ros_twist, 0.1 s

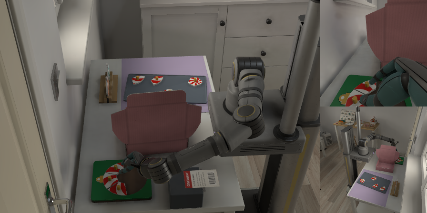R 513 234 105, 71 -15 -69, -20 -98 0, 14, tips 13 21 105, 13 58 106, 6 37 62. Base. Camera 439 1242 1200, -4 -77 -64, -100 6 -1

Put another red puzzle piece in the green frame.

twist: {linear: {x: -0.077, y: -0.090, z: 0.196}, angular: {x: -0.02, y: -0.14, z: -0.68}}
gripper: {position: 0.015}
thumb: {thumb_x: 0.000, thumb_y: 0.000, thumb_z: 0.000}
index: {index_x: 0.000, index_y: 0.000, index_z: 0.000}
middle: {middle_x: 0.000, middle_y: 0.000, middle_z: 0.000}
cmd_vel: {linear: {x: 0.000, y: 0.000}, angular: {z: 0.00}}
